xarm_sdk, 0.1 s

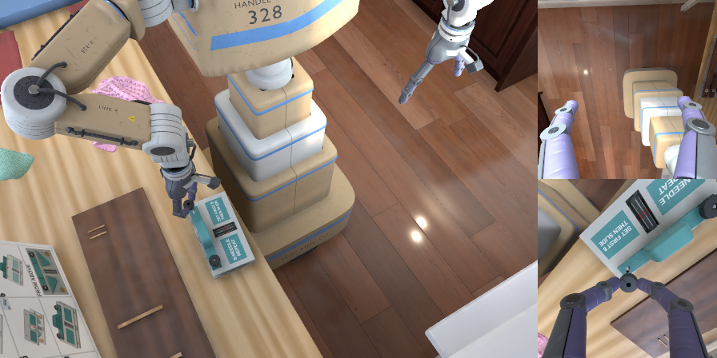R 258 -358 794, 0 0 -100, 68 -73 0, 19, tips 0 -16 146, 0 19 146. L 357 200 972, 0 0 -100, 0 -100 0, 126, tips 0 75 146, 0 -74 147. Base. Camera 797 -446 1778, -44 24 -86, 50 87 -1
right.set_servo_cartesian([257.6, -357.6, 793.8, -179.9, 0.1, 42.8])
right.set_gripper_position(128)
right.move_thumb(0.0, -16.4, 145.8)
right.move_index(0.0, 19.2, 146.1)
left.set_servo_cartesian([356.7, 199.8, 971.7, -180.0, 0.1, 0.0])
left.set_gripper_position(850)
left.move_thumb(0.0, 74.6, 146.0)
left.move_index(0.0, -74.0, 146.6)
base.move(0.0, 0.0, 0.0)

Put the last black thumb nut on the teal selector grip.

right.set_servo_cartesian([260.5, -353.4, 787.7, -180.0, -0.4, 42.8])
right.set_gripper_position(29)
right.move_thumb(0.0, -7.0, 142.0)
right.move_index(0.0, 3.4, 140.3)
left.set_servo_cartesian([356.7, 199.8, 971.6, -180.0, 0.2, 0.0])
